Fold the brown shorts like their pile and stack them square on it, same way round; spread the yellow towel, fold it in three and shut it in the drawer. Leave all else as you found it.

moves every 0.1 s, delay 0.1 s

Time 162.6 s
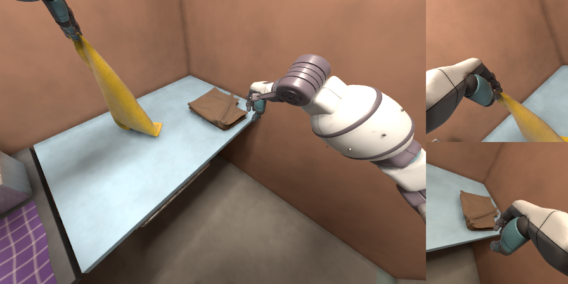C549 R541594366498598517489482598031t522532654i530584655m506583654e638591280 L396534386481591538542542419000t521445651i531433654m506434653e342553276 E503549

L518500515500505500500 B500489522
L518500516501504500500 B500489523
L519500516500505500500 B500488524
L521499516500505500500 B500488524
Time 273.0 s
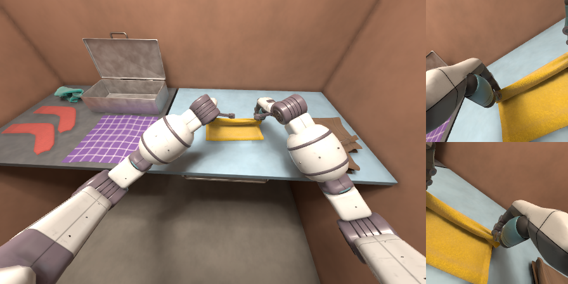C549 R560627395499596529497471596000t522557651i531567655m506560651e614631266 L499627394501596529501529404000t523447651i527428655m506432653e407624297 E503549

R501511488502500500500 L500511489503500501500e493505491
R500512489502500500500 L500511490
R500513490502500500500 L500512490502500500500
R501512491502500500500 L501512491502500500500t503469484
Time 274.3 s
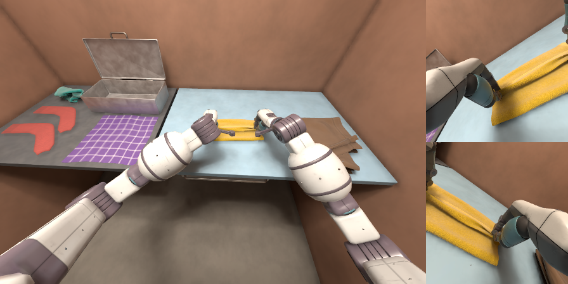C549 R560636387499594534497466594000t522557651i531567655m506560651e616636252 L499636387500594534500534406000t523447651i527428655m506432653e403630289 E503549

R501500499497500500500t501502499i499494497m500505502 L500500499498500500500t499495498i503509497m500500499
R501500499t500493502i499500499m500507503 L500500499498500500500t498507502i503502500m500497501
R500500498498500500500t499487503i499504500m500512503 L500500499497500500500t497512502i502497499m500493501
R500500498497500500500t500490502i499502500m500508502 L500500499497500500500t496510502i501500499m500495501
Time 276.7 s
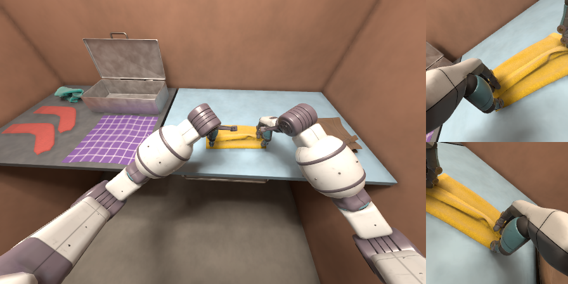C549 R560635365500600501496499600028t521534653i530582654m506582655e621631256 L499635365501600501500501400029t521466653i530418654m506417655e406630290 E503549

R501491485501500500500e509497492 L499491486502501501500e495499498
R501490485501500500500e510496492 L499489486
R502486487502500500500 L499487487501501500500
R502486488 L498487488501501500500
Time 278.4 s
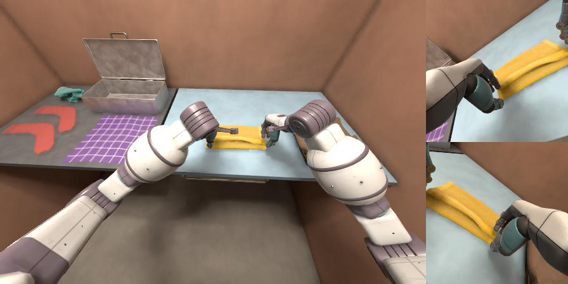C549 R561624357500600504498496600033t521531653i530584654m505584655e626628254 L498624355500600505497505400029t521466653i530418654m506417655e403628290 E503549

R498507510498502500500t500494500i500506500m500506500
R499512506t500493500i500507500m500508500 L500500500
R499515504500501500500m500505500
R500517502
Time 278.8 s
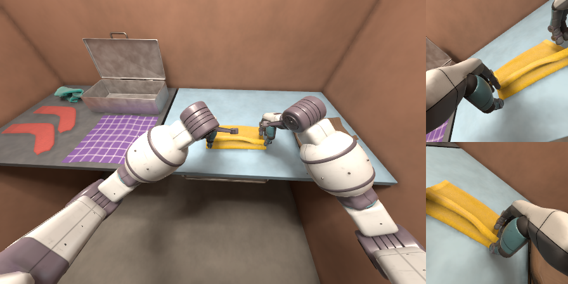C549 R560627362500600500501500600045t521525653i530591654m505591655e623629257 L498624355500600505497505400029t521466653i530418654m506417655e403628290 E503549

R500517501
R500515500
R500511500
R500506500
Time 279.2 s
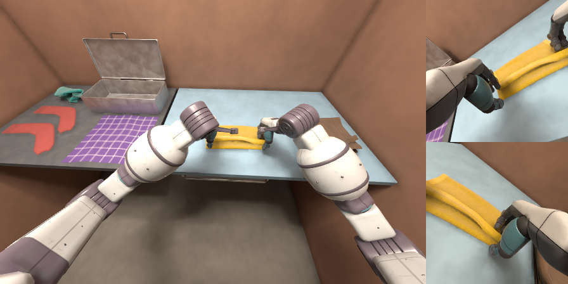C549 R560634362500600500501500600049t521523653i530593654m505593655e622631254 L498624355500600505497505400029t521466653i530418654m506417655e403628290 E503549

hold
hold
R501500502t500499500i500501500m500501500
R501499504
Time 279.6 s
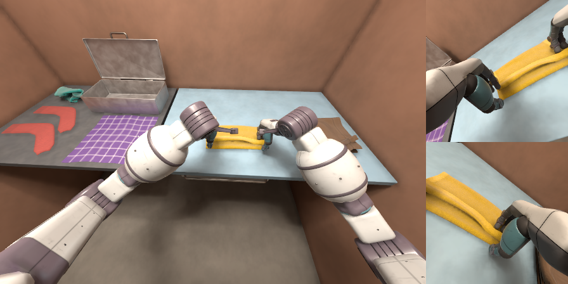C549 R560636362500600500501500600049t521523653i530593654m505593655e622632254 L498624355500600505497505400029t521466653i530418654m506417655e403628290 E503549

R501499505t500495500i500504500m500504500
R501500505t500496500
hold
hold
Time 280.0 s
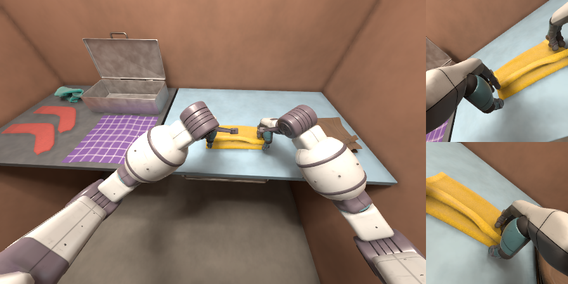C549 R561636364500600500501500600057t521520653i530596654m505597655e622631255 L498624355500600505497505400029t521466653i530418654m506417655e403628290 E503549

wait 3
Rt500502500i500499500m500498499
Rt500504500i500498500
Rt501509499i500495499m500497499
R501500499t500503500i500498500m500498500
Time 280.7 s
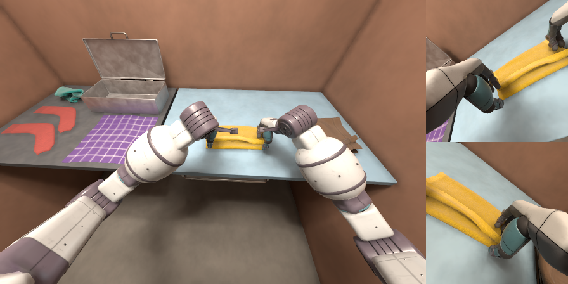C549 R561635364500600500501500600051t521523653i530595654m505595654e622631255 L498624355500600505497505400029t521466653i530418654m506417655e403628290 E503549

Rt500504500i500497500
R500500499t501512498i500492499m500495499
Rt500500501i500498500m500498500
Rt500499500m500500501
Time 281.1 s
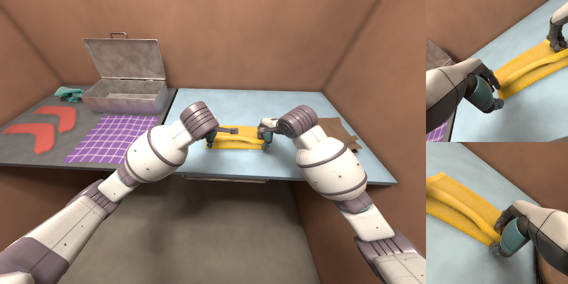C549 R561635364500600500501500600039t522531652i530589654m505592653e622631254 L498624355500600505497505400029t521466653i530418654m506417655e403628290 E503549

R500501499t500503500i500498500m500498500
Rt499500500i500500501m500499500
Ri500497500m500496500
Rt500505499i500497500
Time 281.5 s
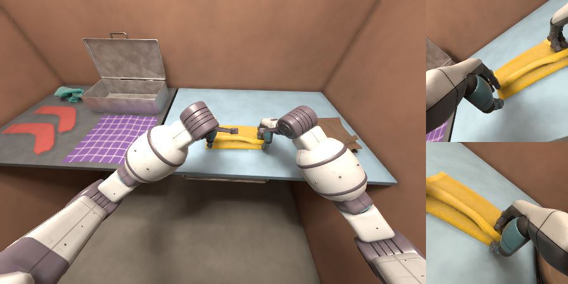C549 R561636364500600500501500600039t522531653i530589654m505590654e622631254 L498624355500600505497505400029t521466653i530418654m506417655e403628290 E503549

R500500499t501515497i500490498m500495499
Rt500501500i500498500m500499500
Rt500497501m500499500
Rt500504499i500496499m500496499
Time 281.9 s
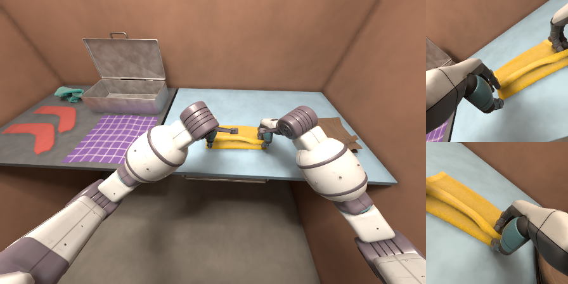C549 R561636363500600500501500600028t522537652i530583654m505587654e622631254 L498624355500600505497505400029t521466653i530418654m506417655e403628290 E503549

Rt500497501i500501501m500500501
R500500499t500498501i500499501m500497501
Rt500500501i500500501m500500501
Rt501512497i500492498m501496498
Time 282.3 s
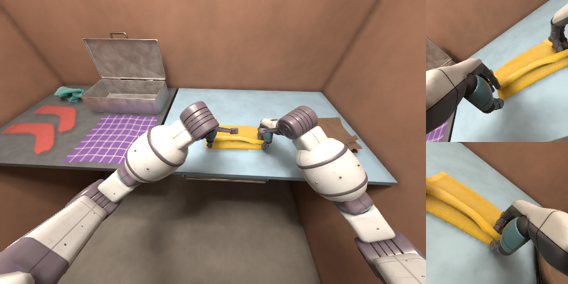C549 R561636363500600500501500600030t521534653i530583655m505585655e622631254 L498624355500600505497505400029t521466653i530418654m506417655e403628290 E503549

Rt500501500i500498500m500497500
Rt500499500m500499500
R501501499t500502500i500498500m500498500
Rt500497501i500501500m500499500
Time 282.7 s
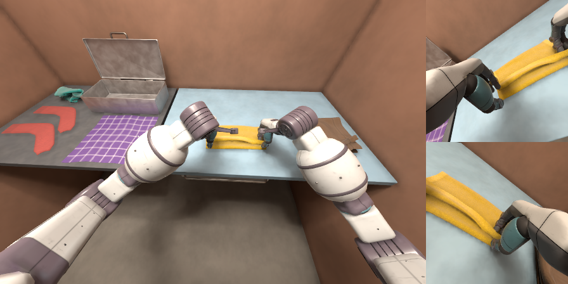C549 R561636363500600500501500600023t522538652i530580655m506582654e622631254 L498624355500600505497505400029t521466653i530418654m506417655e403628290 E503549

R500500499t500502500i500497499m500498500
Rt499496501i500502500
Rt500500501i500499501m500498501
Rt500501500i500501500m501500500
Rt501510498i500494499m500497499
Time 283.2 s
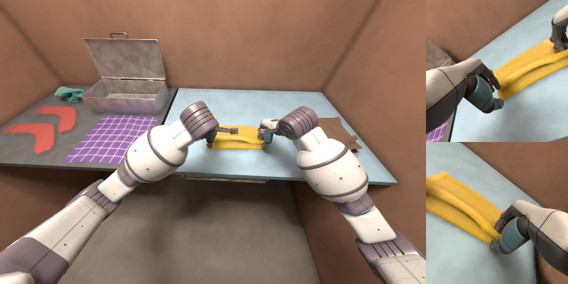C549 R561636363500600500501500600021t522538653i530579655m506580655e622631253 L498624355500600505497505400029t521466653i530418654m506417655e403628290 E503549

Rt500501500i500499500m500499500
R500500499t500507498i500495499m500497499
Rt499496501i500502501m500500501
Ri500501500
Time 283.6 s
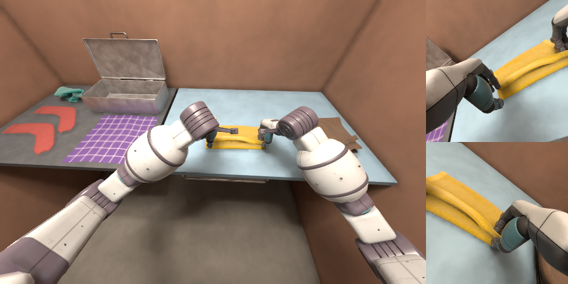C549 R561636362500600500501500600012t522544652i530575654m506578654e622631253 L498624355500600505497505400029t521466653i530418654m506417655e403628290 E503549

Rt500506499i500496499m500498500
Rt500499501i500499500m500499500
Rt500503499i500499500m500498499
R500500499t501510497i500494498m500495498
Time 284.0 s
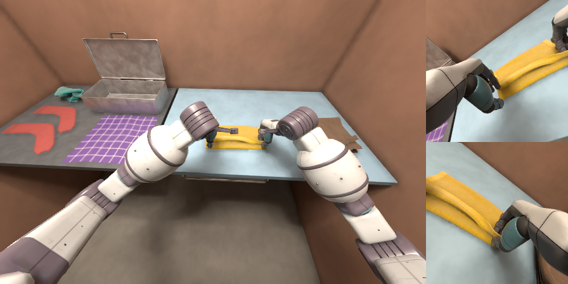C549 R561636362500600500501500600011t522544653i530574654m506577654e622632253 L498624355500600505497505400029t521466653i530418654m506417655e403628290 E503549

Rt503523492i500485495m500491497
R500501499t504531486i499479491m500489495
Rt504528486i499481492m500491496
R500500499t504528487i499479492m500494498
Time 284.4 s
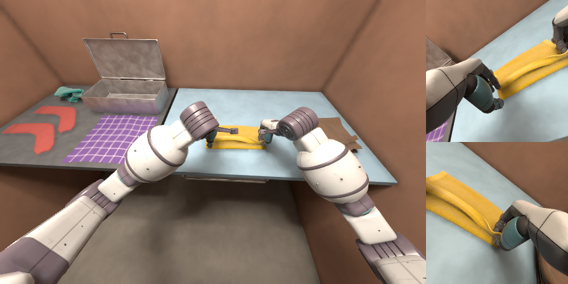C549 R561636362500600500501500600000t522552650i529571653m506568651e622632253 L498624355500600505497505400029t521466653i530418654m506417655e403628290 E503549

R501500499
R501500499499500499500t505529486i501478491m501494498
Rt505530485i502477490m501493497
R499500500500500500500
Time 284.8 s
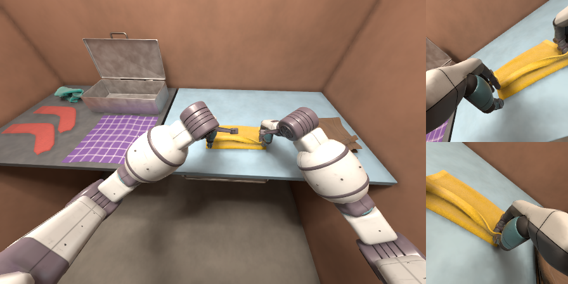C549 R561636362501600500501500600000t522552651i529571653m506567651e623631253 L498624355500600505497505400029t521466653i530418654m506417655e403628290 E503549

Rm500493497
hold
Rt504530486i493479491
Ri493480491m501493497
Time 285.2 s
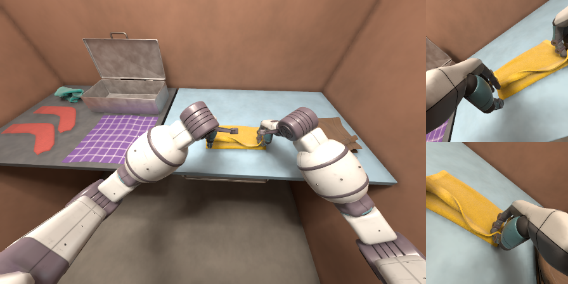C549 R561636362500600500501500600000t522553650i536568653m506566651e622632253 L498624355500600505497505400029t521466653i530418654m506417655e403628290 E503549

Ri494479491
Rt506530485i498477489m501492497
Ri499476489
hold
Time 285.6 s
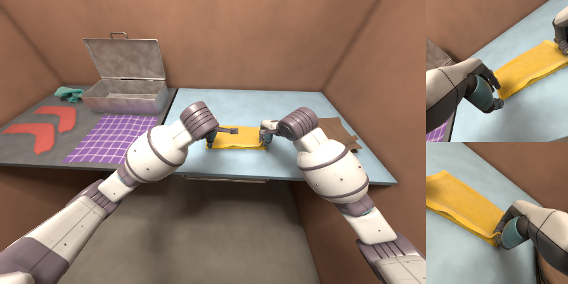C549 R561636362500600500501500600000t518553651i525570654m506566651e622632253 L498624355500600505497505400029t521466653i530418654m506417655e403628290 E503549

hold
Rt506531484m501491496
Rt505530485i498477489
Rt504519492i498484494m500495499
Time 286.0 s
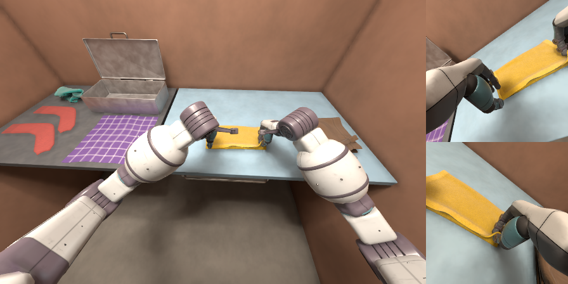C549 R561636362500600500501500600000t521553651i531570654m506567652e622632253 L498624355500600505497505400029t521466653i530418654m506417655e403628290 E503549

R500499499t501502499i497496498m500502501
Rt500489502i495507501m500508502
Rt502487502i498508501m500510502
Rt502487502i499507501m500508501
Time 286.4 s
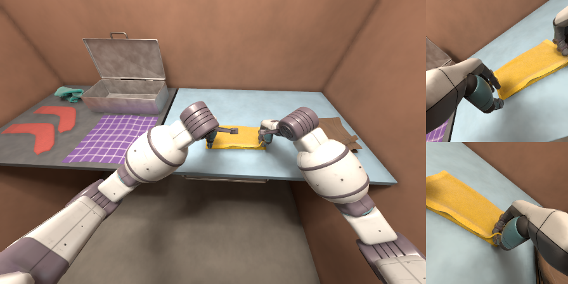C549 R561636361500600500501500600003t520548652i530571654m506571654e623632253 L498624355500600505497505400029t521466653i530418654m506417655e403628290 E503549

Rt501494501i500503501m500503501
Rt500499500m500499500
R500500499t500499500i500502500m500501500
Rm500502500
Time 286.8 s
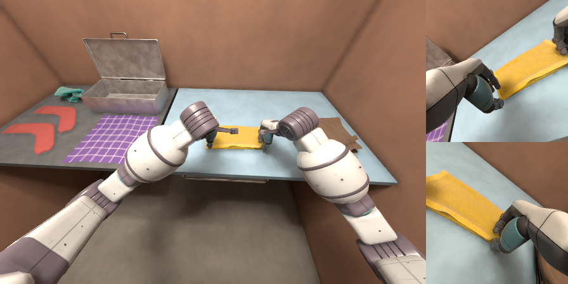C549 R561636361500600500501500600016t522539653i530576655m506576655e623631253 L498624355500600505497505400029t521466653i530418654m506417655e403628290 E503549

Rt500498500
hold
Rt500498500i500502500m500502500
R500499499t500496500i500504500m500504500
hold
